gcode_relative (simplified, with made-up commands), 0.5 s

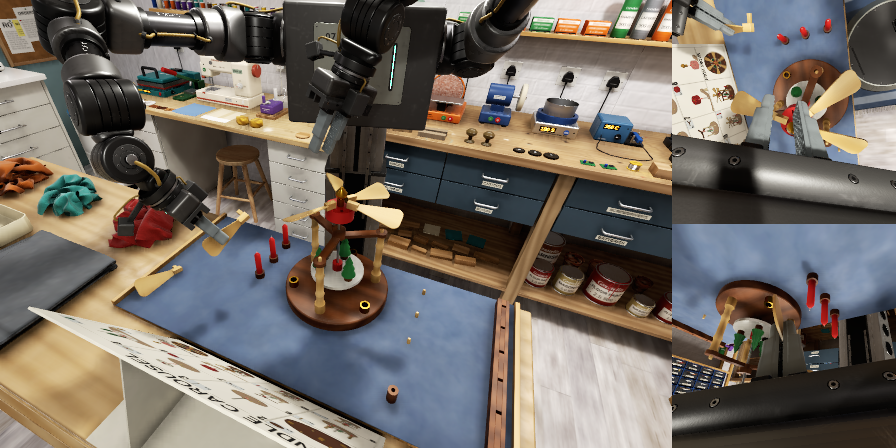R 506 -229 176, -22 50 -84, -65 -72 -26, 1. L 420 -44 341, 10 -35 -93, -70 64 -31, 22. Camera 990 40 587, -80 -8 -59, -12 99 3

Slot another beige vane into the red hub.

T1 G91 G1 X-20.2 Y42.5 Z65.9 A23.9 B-15.8 C18.4 S0.4
T2 G91 G1 X-20.7 Y-46.2 Z4.6 A-11.0 B-19.0 C-19.2 S21.9
